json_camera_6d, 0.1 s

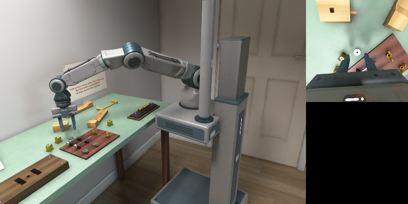R -411 127 1086, 5 93 37, 94 -17 31, 43. Base. Camera 545, -4 -93 -35
{"arm": {"position": [-0.411, 0.127, 1.086], "rotation": [-0.350, -0.329, 0.877, 0.936, -0.170, 0.310], "gripper": 0.043}, "base": [0.000, 0.000, 0.000]}

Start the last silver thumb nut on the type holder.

{"arm": {"position": [-0.410, 0.132, 1.086], "rotation": [-0.349, -0.329, 0.878, 0.936, -0.168, 0.309], "gripper": 0.043}, "base": [0.000, 0.000, 0.000]}
